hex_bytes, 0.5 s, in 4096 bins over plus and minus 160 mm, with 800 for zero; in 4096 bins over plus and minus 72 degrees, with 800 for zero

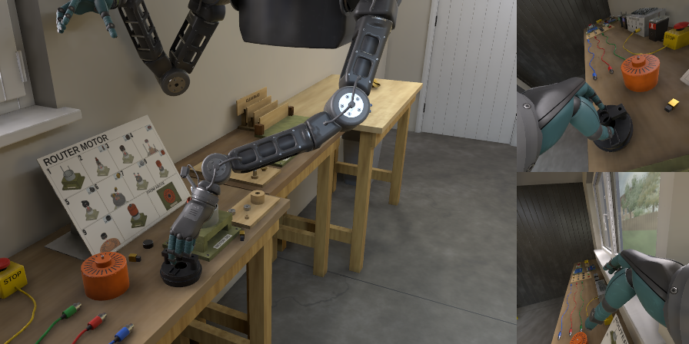R -412 147 1219, 19 66 -72, -82 -29 -49, 96, tips 15 -12 123, 21 106 124, 4 106 125, -13 107 122. L -192 645 987, -20 98 7, 36 0 93, 26, tips 15 -19 125, 15 -75 125, 6 -44 74, -10 -40 66. Base. Camera 1548, 0 40 92, 100 1 0

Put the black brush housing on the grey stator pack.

800800800800800800000800800800800800800800800800800800800800800800800800800DD98027B1801802856801800800800800800800800800800
